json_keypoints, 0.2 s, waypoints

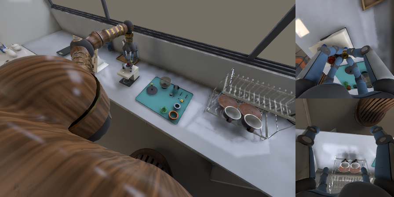R 365 -469 1303, 0 0 -100, 61 79 0, 195, tips 0 -110 179, 109 0 179, 0 109 179, -109 0 179. L 703 670 1071, -9 0 -100, 91 41 -8, 26, tips 0 22 178, 23 1 179, 1 -24 177, -22 -1 178. Base. Camera 94 42 1656, 47 33 -82, 57 -82 0
{"right": {"points": [365.1, -468.7, 1422.6, 299.3, -554.2, 1302.8, 430.2, -383.1, 1302.5], "thumb": [0.0, -109.6, 178.9], "index": [109.4, 0.0, 179.0], "middle": [0.0, 109.4, 179.0], "ring": [-109.4, 0.0, 179.0]}, "left": {"points": [713.5, 670.2, 1190.9, 723.9, 679.3, 1069.5, 682.1, 660.3, 1073.2], "thumb": [0.0, 22.0, 177.7], "index": [23.2, 1.0, 179.1], "middle": [1.4, -23.7, 177.4], "ring": [-21.9, -0.8, 177.8]}, "base": [0.0, 0.0, 0.000]}

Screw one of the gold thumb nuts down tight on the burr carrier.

{"right": {"points": [364.9, -468.8, 1422.9, 299.2, -554.3, 1303.0, 430.1, -383.2, 1302.7]}, "left": {"points": [713.0, 670.7, 1193.7, 718.0, 686.9, 1072.7, 687.1, 652.6, 1075.7], "thumb": [0.0, 23.1, 177.6], "index": [25.1, 1.0, 179.1], "middle": [1.2, -23.3, 178.3], "ring": [-22.9, -0.3, 177.8]}}
